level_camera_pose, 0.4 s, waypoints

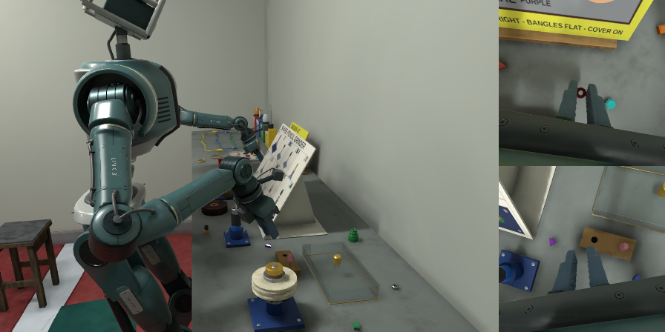R 42 436 896, 38 88 27, 59 -1 -81, 17. L 54 471 1664, 49 87 0, 0 0 -100, 14. Base. Camera 1320, -1 28 96, 100 3 0
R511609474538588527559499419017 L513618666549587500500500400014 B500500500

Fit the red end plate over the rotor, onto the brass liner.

L514589636547587486471500404000
